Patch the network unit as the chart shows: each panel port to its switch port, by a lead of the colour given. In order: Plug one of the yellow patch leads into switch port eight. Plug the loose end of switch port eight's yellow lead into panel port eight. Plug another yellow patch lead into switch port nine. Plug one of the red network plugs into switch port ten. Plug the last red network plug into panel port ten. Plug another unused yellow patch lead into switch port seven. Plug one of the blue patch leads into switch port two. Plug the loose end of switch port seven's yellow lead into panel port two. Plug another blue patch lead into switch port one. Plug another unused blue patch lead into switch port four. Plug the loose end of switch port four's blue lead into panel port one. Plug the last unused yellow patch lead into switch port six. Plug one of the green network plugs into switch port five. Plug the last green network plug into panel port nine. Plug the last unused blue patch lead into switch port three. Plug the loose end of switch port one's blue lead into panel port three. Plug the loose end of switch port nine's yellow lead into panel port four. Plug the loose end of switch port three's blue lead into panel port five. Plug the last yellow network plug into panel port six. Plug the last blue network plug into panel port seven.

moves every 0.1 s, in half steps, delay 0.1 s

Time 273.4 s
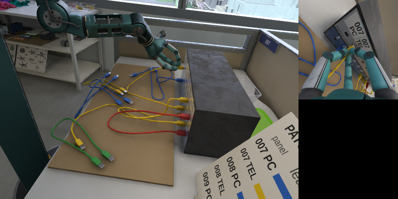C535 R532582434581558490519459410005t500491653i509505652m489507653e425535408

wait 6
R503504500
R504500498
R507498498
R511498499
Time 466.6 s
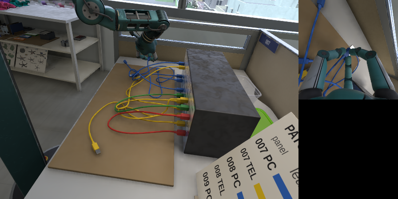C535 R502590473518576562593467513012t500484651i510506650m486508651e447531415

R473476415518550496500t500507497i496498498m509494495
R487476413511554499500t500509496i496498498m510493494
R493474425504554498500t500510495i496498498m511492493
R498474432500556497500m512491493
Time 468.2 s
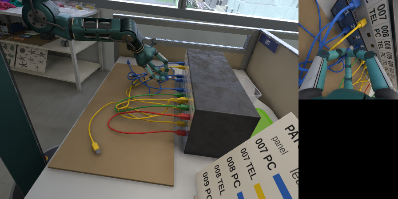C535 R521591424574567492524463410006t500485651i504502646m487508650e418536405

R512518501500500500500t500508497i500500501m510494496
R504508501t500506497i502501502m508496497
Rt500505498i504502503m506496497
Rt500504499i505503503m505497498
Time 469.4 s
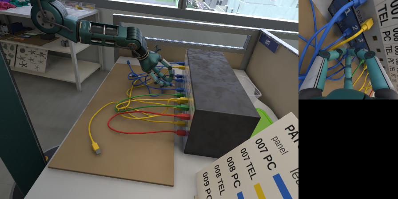C535 R525596424576565491522461410010t500486652i508504649m486508652e422536405

R507504501497498478500
R507504501497500478500
R507504501497500478500
hold
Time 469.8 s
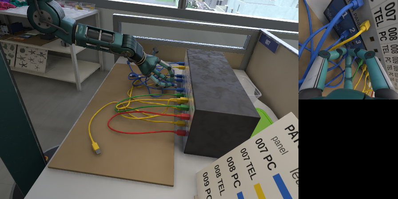C535 R527597424585552490516457411010t500486652i508504649m486508652e420536405

hold
hold
hold
R507500498497498500500
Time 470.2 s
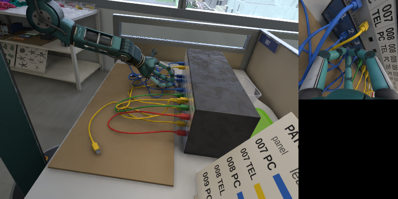C535 R527597424588547490514455412010t500486652i508504649m486508652e419536405

R515498497494496501500
R518498496493494499500
R517498498493496499500
R511498499494498501500
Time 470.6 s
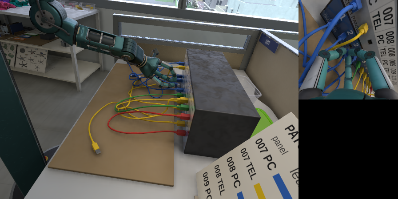C535 R530596424588546491517452414010t500486652i508504649m486508652e421536405

hold
hold
hold
R504500501
R509500502
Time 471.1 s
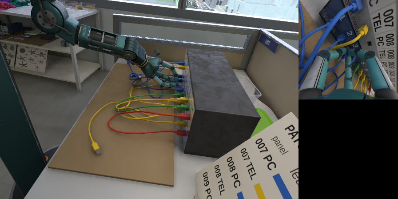C535 R531596424588547491517451415010t500486652i508504649m486508652e423536405

R509498502
hold
hold
R500500500503500500500
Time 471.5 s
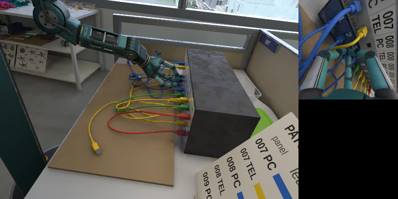C535 R532596424588546491517451415010t500486652i508504649m486508652e424535405

hold
R501502498500500500500
hold
R500500500
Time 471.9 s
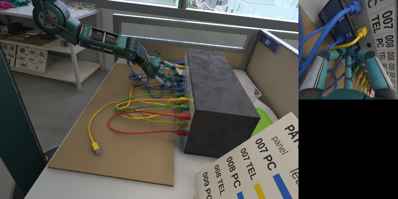C535 R532596424588546492517451414010t500486652i508504649m486508652e424535405

R500500500
R500502497
R501504496
R504504498
R510506500
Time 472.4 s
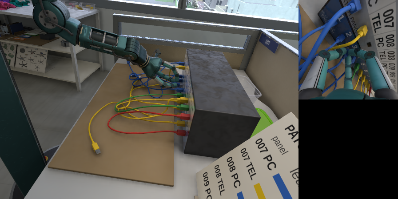C535 R532596424588546491517451414010t500486652i508504649m486508652e424535405

R522516497
R538530494t500506497i498499499m508495496
R553542494t500507497i497498499m510494496
R556544491t500508497i495497498m511494495
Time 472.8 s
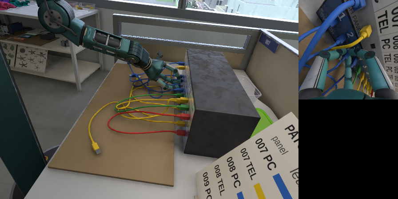C535 R535599423588547492518452414010t500486652i508505649m486508652e429535406

R546540490t500506497i499499502m509495495
R516512500500500503500t500507497m510494495 B500500500
R517512501i500500505m511494494
Rt500509496i499499503m512493494
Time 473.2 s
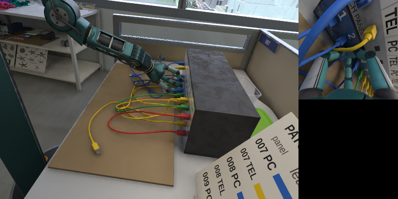C535 R537601423589545491516451414006t500486652i504502644m486508652e434534406

R514514498m513492493
hold
hold
R516514500t500508496i501501504m511493494
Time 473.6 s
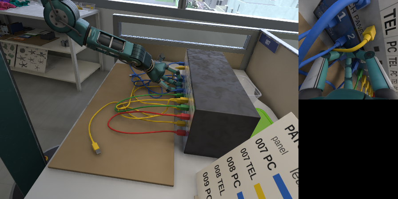C535 R537600424589545492517451414005t500486652i503502643m486508652e433535406

hold
R513510500
hold
R510510500i500500503m512493493
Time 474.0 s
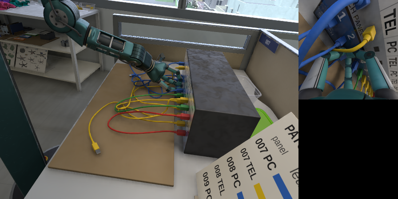C535 R537600424589546492517452414005t500486652i503501643m486508652e432535406

R508508499t500509495i499500503m514492492
R508506499
R507506501
R506504499
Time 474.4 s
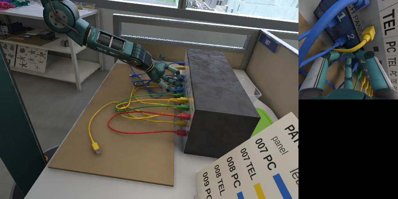C535 R537600424588546492517452414005t500486652i502501643m486508652e432535406

Rt500511495i498499502m515491492
Rm515491491
hold
R503502500t500511494i498499501
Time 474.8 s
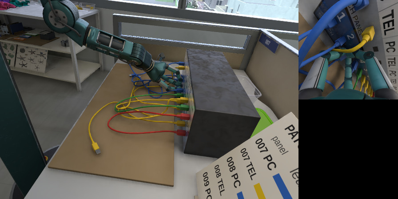C535 R537600424588546492517452414005t500486652i502501644m486508652e431535406

R503498500
R500496500
R500494500
R500492500t500510495i499499501m514492492
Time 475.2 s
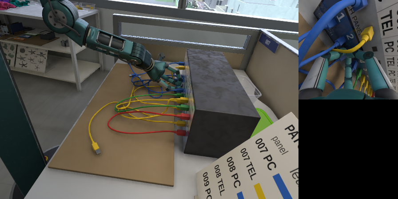C535 R537599423588546492517452414005t500487652i502501645m486508652e430535406

R501492498t500508496i501501502m512493494
Rm511494494
Rt500509496i500500501m513493494
Rt500511495i498499499m514492493
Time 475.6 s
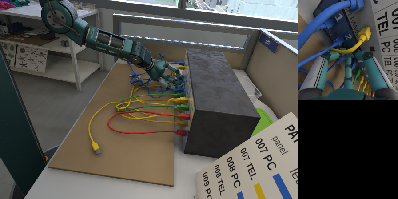C535 R537598423588546492518452414005t500486652i502501647m486508652e430535406

Rt500512494i496498497m516491491
hold
hold
hold
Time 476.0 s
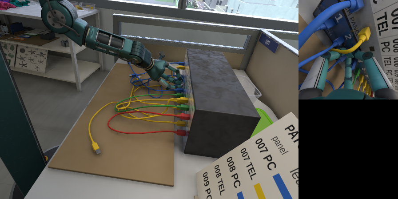C535 R537598423588546492518452414004t500486652i501501646m486508652e430535406

hold
R502496501
R502494501
R503492500
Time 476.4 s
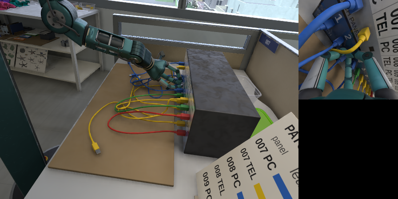C535 R537598423588546492518452414004t500486652i501500645m486508652e430535406

R504492498
R506496499
R507498501
R508498499
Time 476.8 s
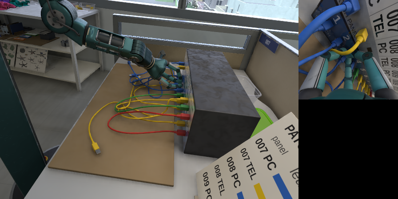C535 R537597423588546492518451414003t500487652i500500645m487507652e430535406

hold
hold
hold
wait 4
R506500499
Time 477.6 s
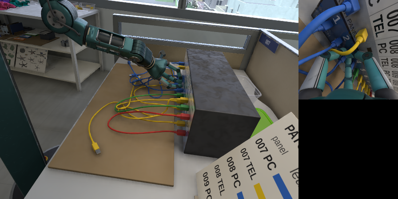C535 R538597423588546492518452414003t500486652i500500645m487508652e430535406

R508500499
R510500497
R511500499
hold
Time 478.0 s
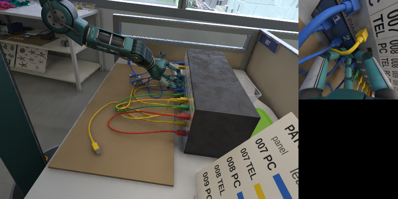C535 R538597423588546492518452414003t500486652i500500645m487508652e430535406

hold
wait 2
R511500499500500497500
R511500499499500492500
R508500499498500486500
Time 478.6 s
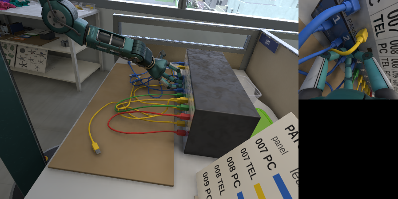C535 R538597423588546492518451414003t500486652i500500645m487508652e430535406

R508500499500500484500
R508502499500500487500
R508500499498500493500
hold
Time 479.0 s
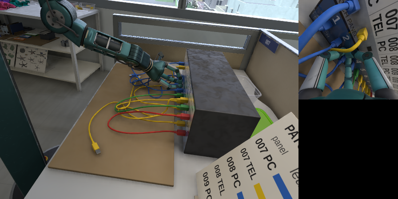C535 R538597423592538492513450415003t500486652i500500645m487508652e429535406

hold
R498498499
R486498502
R471500505
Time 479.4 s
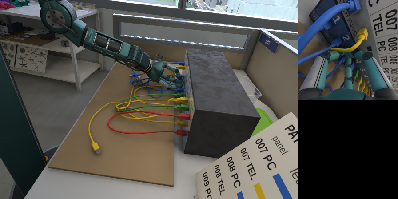C535 R537597423593537492513449415003t500486652i500500645m487508652e429535406

R462502506502500501500
R469504504504502514500t500509496i503502503m511494495
R484504500506502525500
R493506499507504533500i502501502
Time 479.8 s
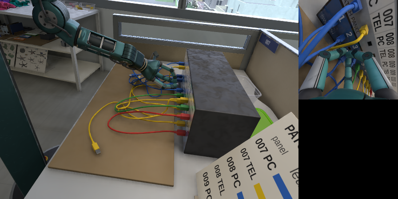C535 R531597424591540492514451414003t500486652i500500645m487508652e423535405

R497506498506504535500t500506497i504502502m508495496
R497504498507504533500
R496504499507506533500
R496504499507506533500
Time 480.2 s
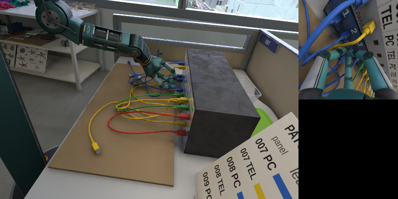C535 R530599424578561492523459412007t500486653i504503648m486508653e426535406

R497506498508504532500
R498514499504502521500
R500520500501500508500
R499518502
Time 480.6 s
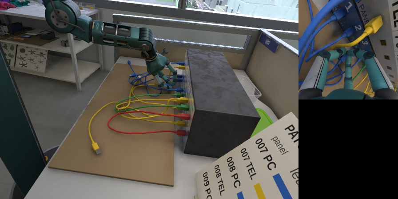C535 R529601423564577492528468409008t500486653i505503649m486508653e433535406

R499510502
Rt500503498i504502501m504498497
R500502500t500496499i511506503m498501499
Rt500491500i514508504m493504500
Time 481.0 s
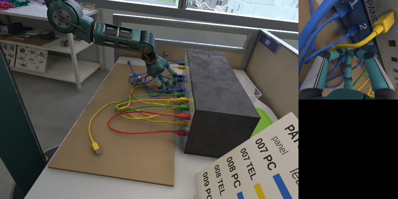C535 R529603424563577492528468409009t500485652i506504649m486508652e434534406

Rt500491501i512507503m493504501
Rt500492501m493504501
Rt500495500
Rm496502500
